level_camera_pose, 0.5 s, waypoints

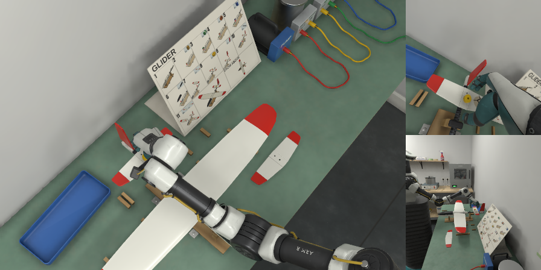R -125 1282 538, 0 100 0, -64 0 76, 61, tips 15 8 124, 24 81 125, 6 86 125, -10 40 66, -22 39 60. Base. Camera 1441, 3 90 43, 100 -3 0
R469820385500600500436500576061t500500500i500500500m500500500r500500500l500500500 B500500500

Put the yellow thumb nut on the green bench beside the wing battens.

R468823385500600500455500589029t500517500i500487500m500484500
